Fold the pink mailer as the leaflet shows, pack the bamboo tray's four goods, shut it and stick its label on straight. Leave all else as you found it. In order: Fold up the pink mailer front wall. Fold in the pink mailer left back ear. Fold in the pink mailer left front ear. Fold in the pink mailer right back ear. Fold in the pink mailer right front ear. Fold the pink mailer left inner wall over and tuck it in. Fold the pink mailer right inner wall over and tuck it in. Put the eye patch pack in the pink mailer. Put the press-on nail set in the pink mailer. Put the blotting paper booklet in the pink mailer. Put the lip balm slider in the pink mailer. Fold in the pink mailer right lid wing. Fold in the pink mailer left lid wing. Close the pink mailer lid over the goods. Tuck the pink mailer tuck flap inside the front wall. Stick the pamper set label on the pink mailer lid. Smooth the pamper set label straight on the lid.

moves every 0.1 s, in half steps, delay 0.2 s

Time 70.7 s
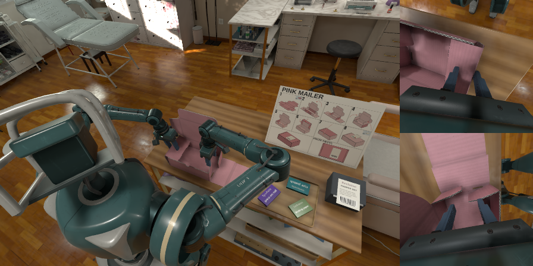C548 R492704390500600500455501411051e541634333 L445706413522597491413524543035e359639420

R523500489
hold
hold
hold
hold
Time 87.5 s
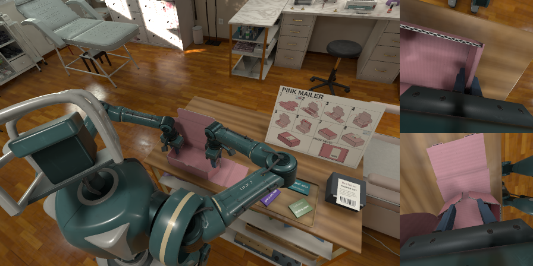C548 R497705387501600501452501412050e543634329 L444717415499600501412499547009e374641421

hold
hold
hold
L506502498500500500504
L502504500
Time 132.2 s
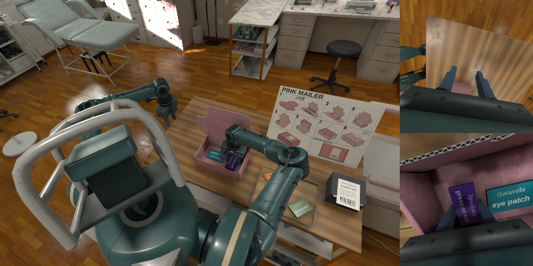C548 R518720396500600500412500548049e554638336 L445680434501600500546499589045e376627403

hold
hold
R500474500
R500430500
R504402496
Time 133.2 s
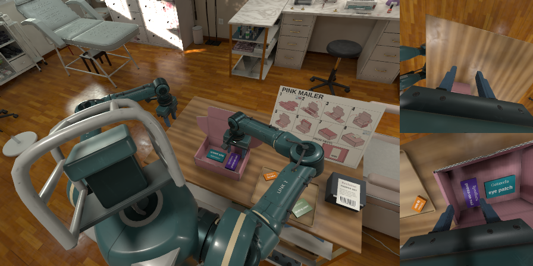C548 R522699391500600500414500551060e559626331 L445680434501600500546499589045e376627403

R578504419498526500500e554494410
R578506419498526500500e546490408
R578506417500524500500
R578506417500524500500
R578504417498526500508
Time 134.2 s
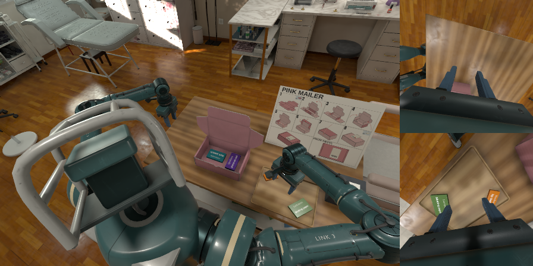C548 R564701348500600500448501585071e582627280 L445680434501600500546499589045e376627403

R559504437498520500500
R529502469
hold
R500500502500500498500
hold
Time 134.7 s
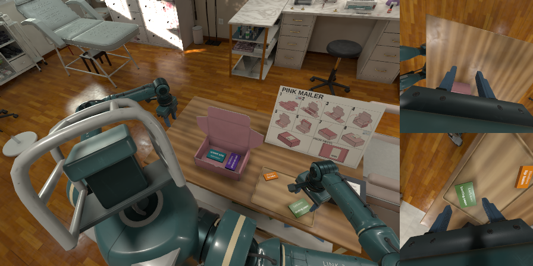C548 R579702333500600499461500592071e580630260 L445680434500600500546499589045e376628403

hold
hold
R502536500
R504570500
R504576498
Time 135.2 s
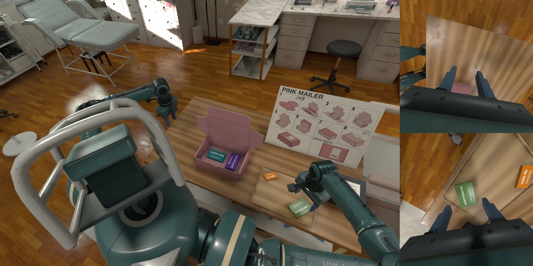C548 R579702333501600500462500592071e580630260 L445680434500600500546499589045e376628403

R502562498
R500544498502498500500
R498530500
R500514500500500500500
hold
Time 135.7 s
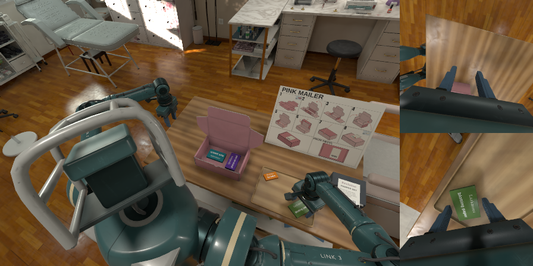C548 R579719333500600500461500592071e581633264 L445680434500600500546499589045e376628403

R500500500
R500500500500500500475
hold
hold
hold
hold
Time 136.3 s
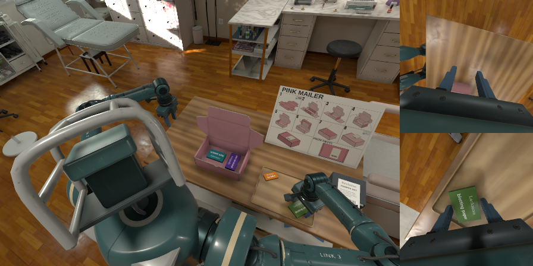C548 R579720333500600500461500592056e581634265 L445680434500600500546499589045e376628403

hold
hold
hold
R496468508
R489438520500496500500e500480500 Le502500500
R472440545500488500500e505478530
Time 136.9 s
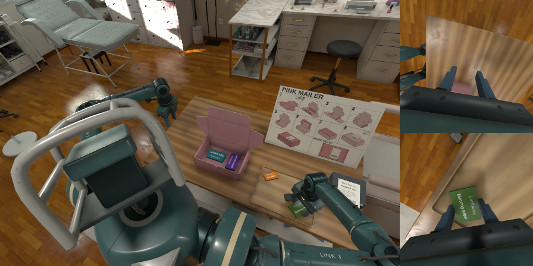C548 R579720333500600499461501592055e581634265 L445680434500600500546500589045e376628403

R455460568500482500500e507482564
R442472585500478502500e504478590
R436474589500476502500e500482594
R432476585500476500500e494488592
R428480579502476500500e486486593
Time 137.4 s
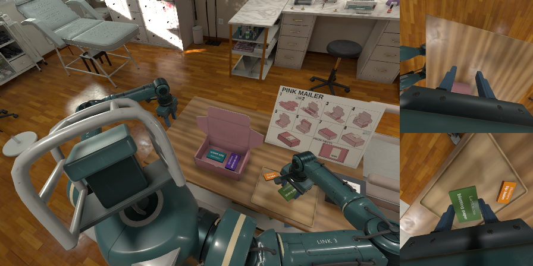C548 R567706351500600500446500584055e582628282 L445680434500600500546500589045e376628403

R427486573502476500500
R427484571502476500500
R423486571500476500500
R419488570500476500500
R419488570500476500500e458496586
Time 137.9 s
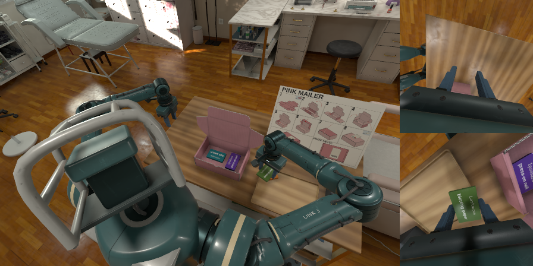C548 R547702371500600500429500570055e576626305 L445679434500600500546499589045e376628403

R419488570502476502500e452490582
R419486572502478502500
R421490570502478500500
R433510557500480500500
R452536542500486500500
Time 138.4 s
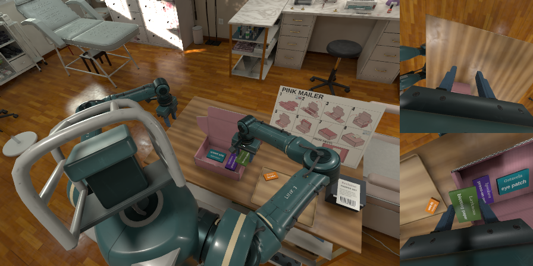C548 R525698390500600500415500553055e562625328 L445680434500600500546499589045e376628403

R475568521502492500500
R492586508e485540515
R500572500
R502544500
R500518498
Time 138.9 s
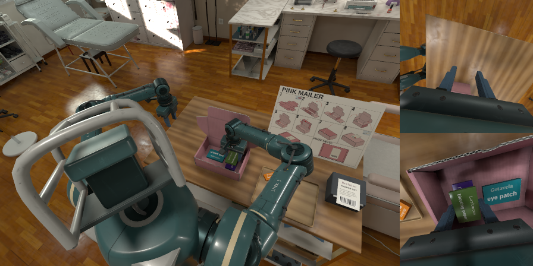C548 R518713396500600500412500547055e556633335 L445680434500600500546499589045e376628403

R500506498
hold
hold
R500500500500500500511
hold
hold
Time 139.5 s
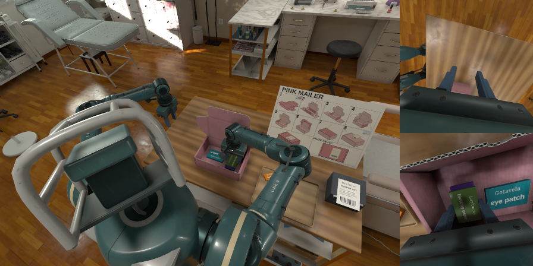C548 R518717395500600500412500547055e555636336 L445680434500600500546499589045e376628403

hold
R500474500
R500428502
R506406492500506500500
R515418471498516500500
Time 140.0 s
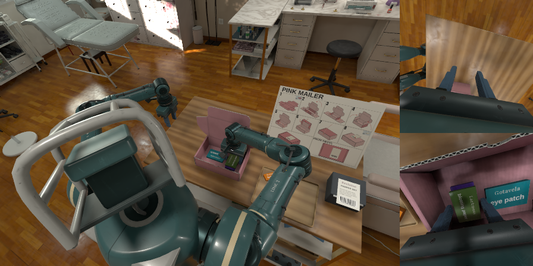C548 R518715395500600500412500547066e555635335 L445680434500600500546500589045e376628403

R527450445498528500494e540460454
R542484420500542500500e553472434
R554504410500552500494e558486423
R564510419498554500500e554498420
R577510441498554500497e543500426
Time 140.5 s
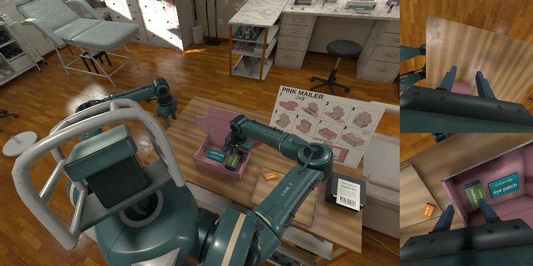C548 R523698385500600500423500564060e565624325 L445680434501600500546500589045e376628403

R592510466498554500500e533506437
R603510487500554500496e524510449
R610512497498554500500e518508459
R590508502498542500500
R544504502500522498500
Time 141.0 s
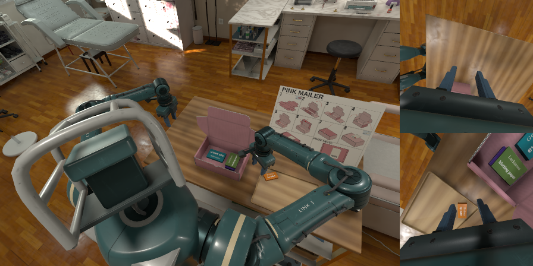C548 R548701371500600500468500595049e577625304 L445680434501600500546499589045e376628403

hold
hold
R500498500
hold
hold
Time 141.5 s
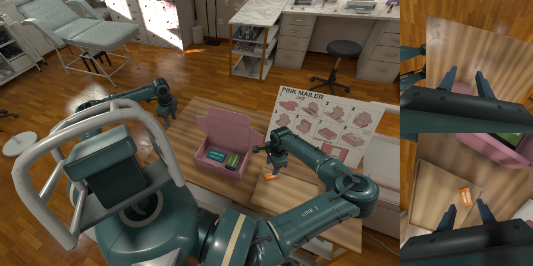C548 R557702372500600500483500598049e577625303 L445680434501600500546499589045e376628403

hold
R504536500500500502495
R508570498
R508576496
R504560498
R500544498
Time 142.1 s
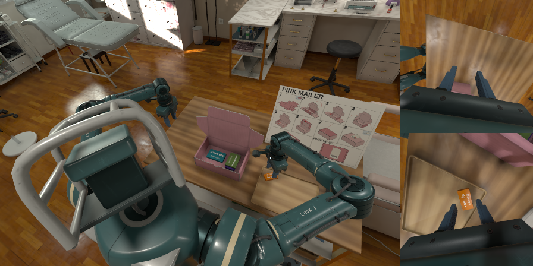C548 R558713372499600500483500598044e577631304 L445680434500600500546500589045e376628403

R500530498
R500514500e500500504
hold
hold
hold
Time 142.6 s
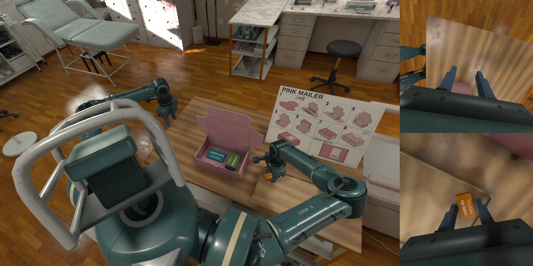C548 R559720371499600500482500598044e577634306 L445680434500600500546499589045e376628403

hold
R500500500500498500479
hold
hold
hold
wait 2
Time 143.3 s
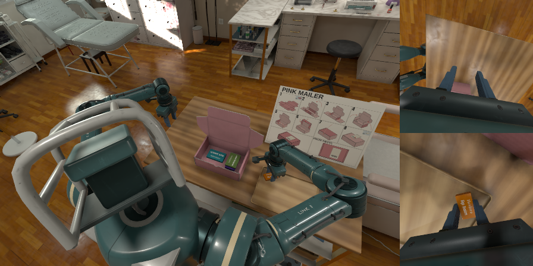C548 R558720371499600500482500598031e577633306 L445680434500600500546499589045e376628403

R500502500500500500490
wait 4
R494466500
R482434503500496500500
R450428508500482500500
R419444510500470500500e487468527
R405452514500464500500
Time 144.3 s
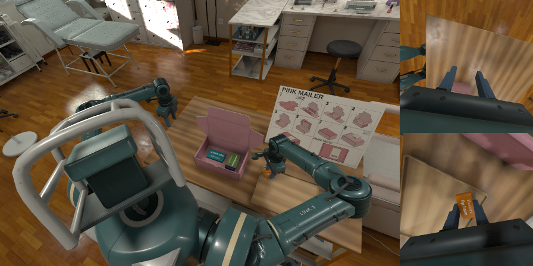C548 R556711372499600500479500598031e577630305 L445680434500600500546499589045e376628403

R401454516500464500500
R403458522500464502500
R409466528500464502500
R412474540500464500500e455484566
R416480552500464500500e445488574
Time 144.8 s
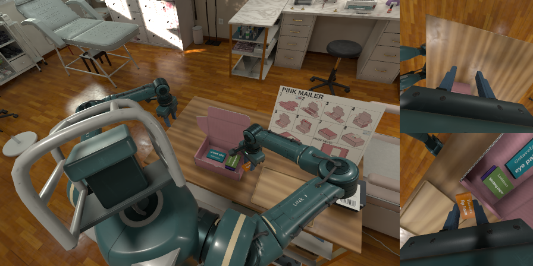C548 R530699376500600500448500586031e572624314 L445680434500600500546499589045e376628403

R421488564500466500500e439498573
R427498575500466502500
R430504583502464502500
R434510585502464500500
R445526574502470500500
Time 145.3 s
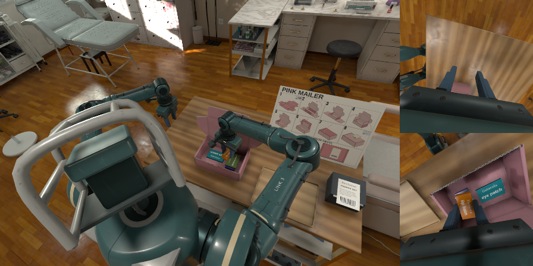C548 R509695392499600499424500564031e556623333 L445680434500600500546499589045e376628403

R457546556502478500500
R478574533502488500500e459542524
R493592512e475548513
R502576502e490538504
R502546500502500500500
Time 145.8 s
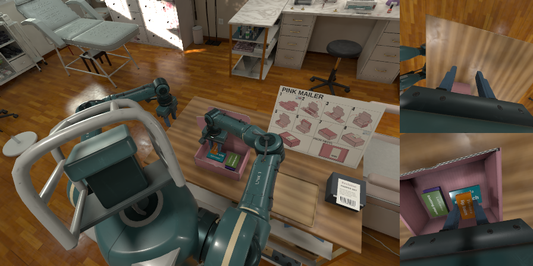C548 R497708407500600499412500547031e538632346 L445679434501600500546499589045e376628403

R502518500
R500508498
hold
hold
R502498500500500500510 L526470499
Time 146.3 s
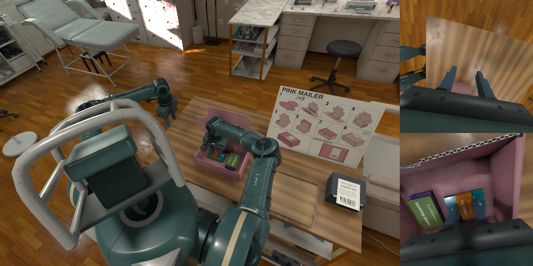C548 R497717407499600500412500547031e537638347 L445680434500600500546499589045e376628403

R502492500 L554442496
R502452500 L568432495
R504412500500498500500 L566440495e566466511
R512404493506490502500 L570452495e574468509
R529422479512482505500 L578466496e576476505
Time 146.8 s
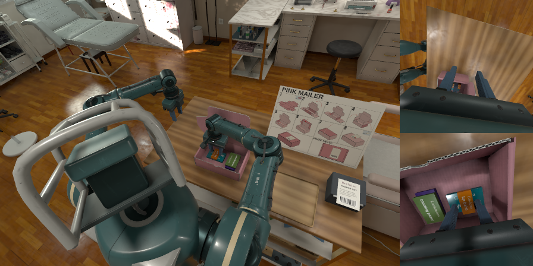C548 R498710407499600500412499547041e538636347 L456668433501600500546500589045e385624405

R554446466520468507500 L590486494500500500500
R568464455530454509500 L588502494
R574474447534448510500e611492393 L556508495
R573474445534448510500e599500382
R571474445532446511500e584512378
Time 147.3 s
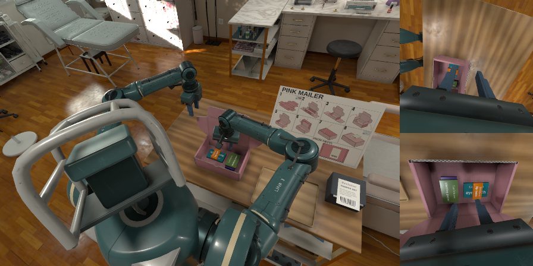C548 R510693399492598517403488519041e557626334 L477663432500600500546500589045e406619406

R570476447532446511500e570524373 L498500502
R572476455534448512500e554526376
R572472465534448510500
R573468477534448510500
R577462489534448510500
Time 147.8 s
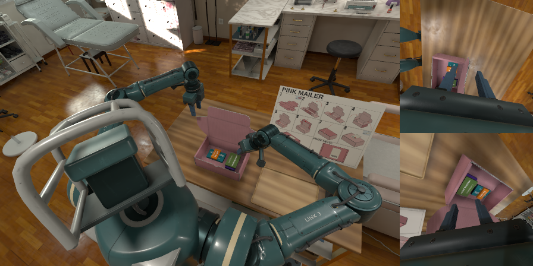C548 R531685385466586538410482461041e580631295 L478663432500600500546500589045e408619406

R580460508534446510500
R579456524534446510500
R578456536534446510500
R572458537534450510500
R543474524522468505500
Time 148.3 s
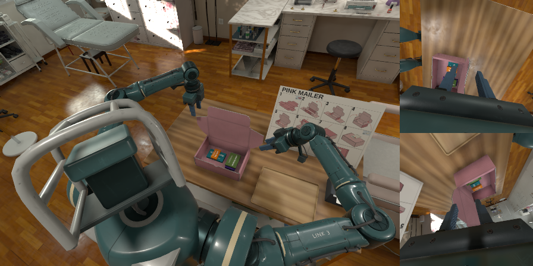C548 R550675386442571540437491423041e581636288 L478663432500600500546500589045e408619406

R514490509
hold
R500500500500500500500
hold
hold
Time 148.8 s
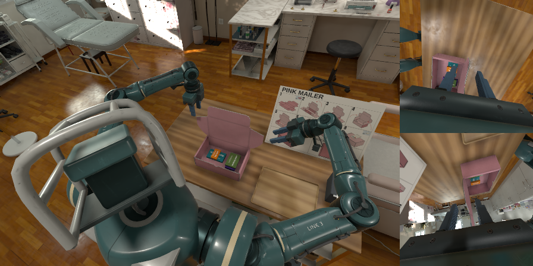C548 R558670390432564536453500412041e579639297 L478663432500600500546500589045e408619406

hold
R475526515500500500497 L502536502500500500494
R453552530500500498488e493514524 L506570504500500502483
R449556532e491516524 L504576506498500502500
R459542526500500500486e491516522 L504556504498500500486
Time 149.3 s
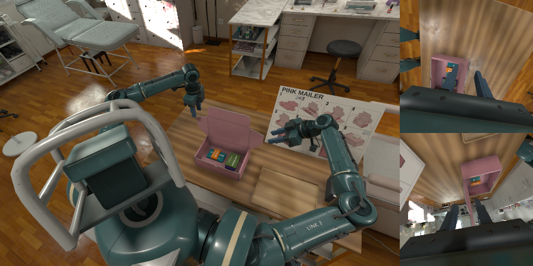C548 R554674392432564536453499412035e579640298 L478668432500600500546500589035e408620406

R469530517e493512518 L502540500
R477522511 L500530498
R488510505500500500500 L500516500
hold
hold
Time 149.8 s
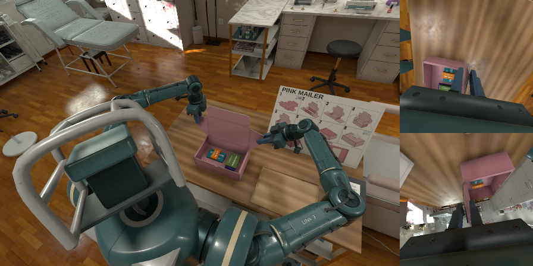C548 R545683398432564535453499412016e577644304 L479681433500600499546501589016e409628407

R500500500500500500484 L500498500500500500484
hold
hold
hold
hold
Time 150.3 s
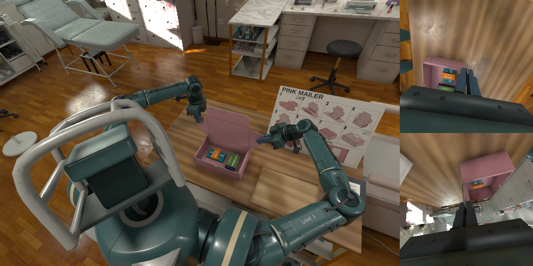C548 R545683398432564535453500411003e577644304 L479681433500600499546501589003e409628407

hold
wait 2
R496500494500524498500 L496500490502476500500
R491502488500548498500 L493500480504452498500e484492501
R487502483500558498500 L493500472504442498500e482494501
R487502485500556498500 L495500472502442498500e482492499
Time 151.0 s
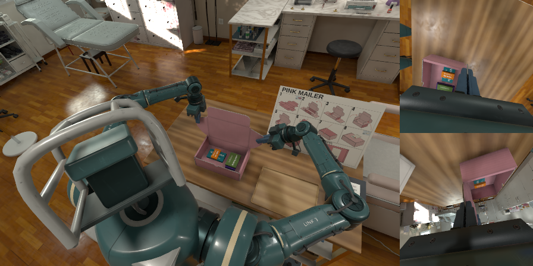C548 R544683397440564547439501421002e579643296 L478681431500600500530500595002e407627407

R486502489498550498500e510462458 L499502476502448498500
R486502491498544500500e505458480 L501500480502456498500
R486504491498540500500e500464490 L501500482502460498500
R486504493498538500500e500488496 L503500482502460498500e498498500
R486504493496538500500e500518500 L503500484502460498500e496500500
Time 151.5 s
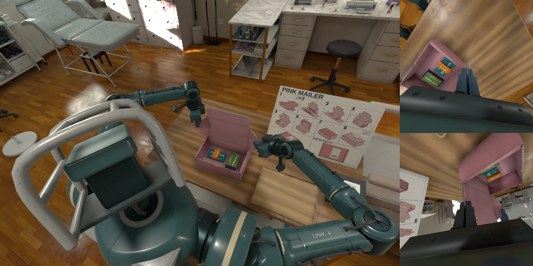C548 R541683394467563571410503456002e582634285 L477681425501600501486499599002e404625407

R486504495496540500500e498540506 L505500484502458498500
R486506497498548500500e495550518 L509500480502452496500
R484506499498556500500 L511502478504446496500
R484506501500558500500 L513502479504442496500
R484506503500558500500 L515502479504442494500
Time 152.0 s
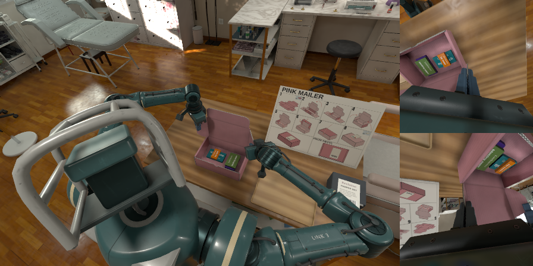C548 R537683392499561579400502497002e581643288 L479681419501600502446499584002e404625407

R484506503502558500500 L517502479504442492500
R482508499508556498500e462538588 L515506479508444490500
R482514493516548495500e461542572 L509512476519454485500
R483518487527536489500e464548548 L501518472529466479500
R487526479537518482500e475552515 L491528472539484474500
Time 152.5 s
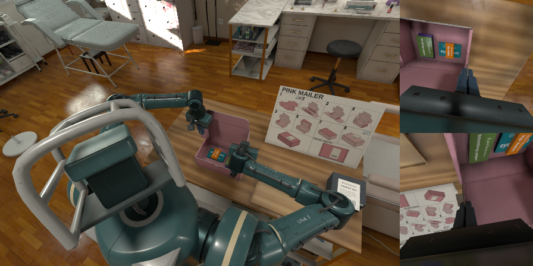C548 R532685392539552576411500545002e573654308 L483683413506599511412500547002e405625407

R489532473543504476500e484550491 L483536471547498472500
R491534472545498472500e485550483 L481540471551504474500
R493532478541498474500e482544489 L485538475545504476500
R497522486525500483500 L493524484527502483500
hold
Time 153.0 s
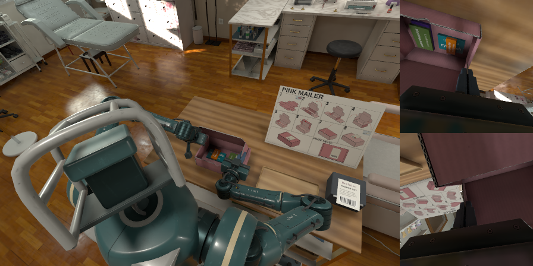C548 R528691386548513587413497549002e568665308 L480691407523585547410501543002e399628407

hold
L500500500500502498514
hold
hold
hold
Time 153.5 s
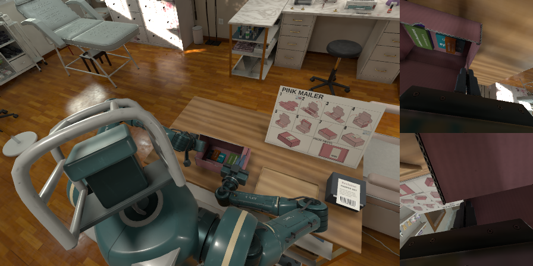C548 R528693385548505587413498549002e567669307 L479693406528580553410502544014e398631407

L500500500
L491480488
R502502500500500500500 L475448469500502502500e488466495
L459438474500516510500e456450492
L446454500497538518510
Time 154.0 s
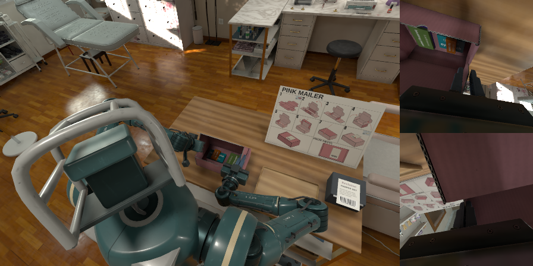C548 R528693385549505587413498549002e567669307 L477688402528580553411502545016e397628407

R500502502 L457454522493552526500
L487438527493556528518
L513420527493556528500
L521414527493556528509
L525418523493558528500
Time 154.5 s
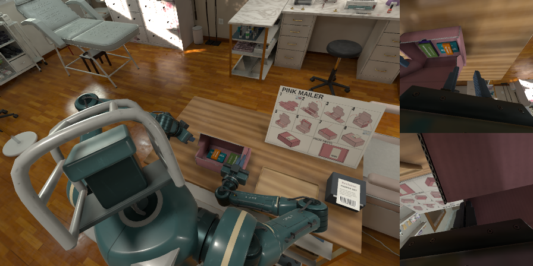C548 R528693385549505587413498549002e567669307 L470672406530589535439489579035e380616402

L533430516493558526509
L548450506493558526500
L560470497493558528509
L575488485493558528500
L585502480495556526511e622490498
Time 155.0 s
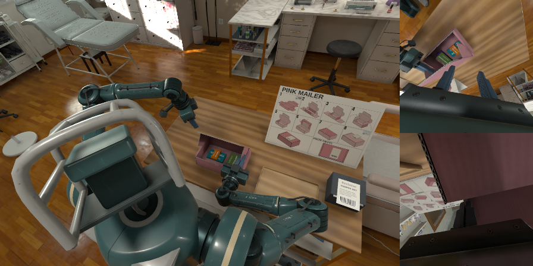C548 R528693385549505587413498549002e567669307 L479655409523596515486488598057e389610403

L589508476495556526500e629496488
L589510476493556526500e633502476
L585522470495544520500e619512471
L578542462497526512500e597518470
L555538468500512504500e561516479
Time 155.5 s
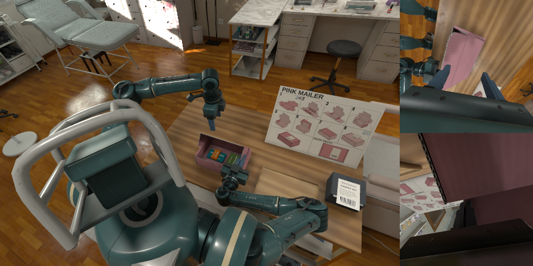C548 R528693385549505587413498549002e567669307 L504657402502600500542499591072e428609399

L525520487e524508491
L504504500e502502500
Le498500502
hold
hold
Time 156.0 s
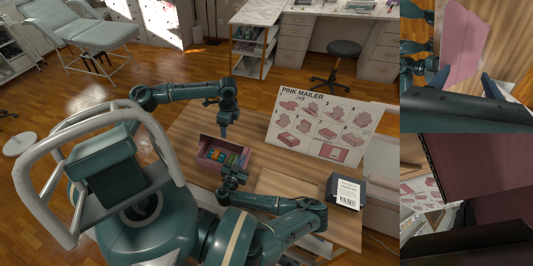C548 R528693385549505587413498549002e567669307 L511662398500600500546500589072e437611397

L493526478
L488552457
L488570461496500502500
L495580480490500506500
L504584502475500513500
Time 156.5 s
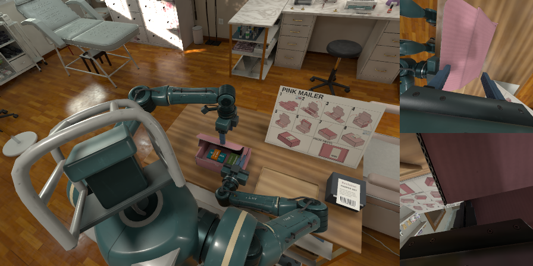C548 R528693385549503587413498549002e567669307 L509671392499600499546501589072e435615398

L511578517465500518500
L513558521469500517500
R500500500498500500510 L511538519479500511493
R500500500498500500507 L507518514
R500502500498500500509 L504514508
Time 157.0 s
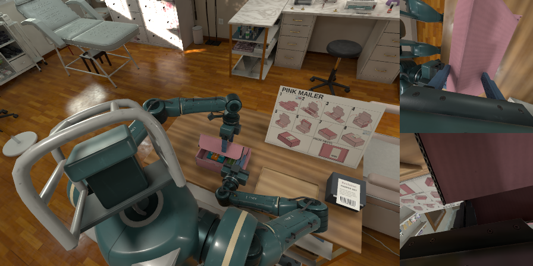C548 R528693385549504587413498549007e567669307 L511686394487596475545528585072e444629396

R500500502
hold
hold
R498500496
R485498471
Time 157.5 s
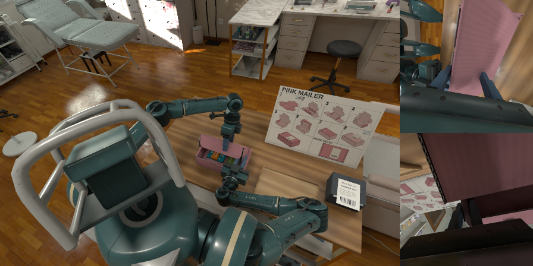C548 R528693385549505587413498549016e567669307 L511687395487596474545529584066e445630395

R477496443500498498500e501508486
R497490436498496498500
R529484441 L500508502504498498500
R554478448 L496522494518498491500e473484515
R562476453500498498500e546448422 L491534486537500482500e453476524
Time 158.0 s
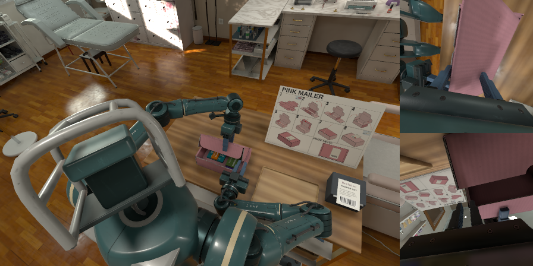C548 R526691374547505588412499547017e568669303 L511687395487596474545529585066e445629395

R543482470 L487542481545502476500e453476524
L489546483547502474500
L491548486545500474500
L493546488543500476512
L493532488525502485500
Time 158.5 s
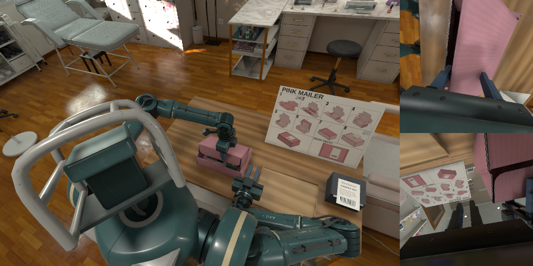C548 R536687366546505589411500546016e576660289 L509696391505599511546488588066e436624400

L493516488506502496519
L493508488496500502500
L493510486494500504516
L491510486494500504500
L491512486494500504500
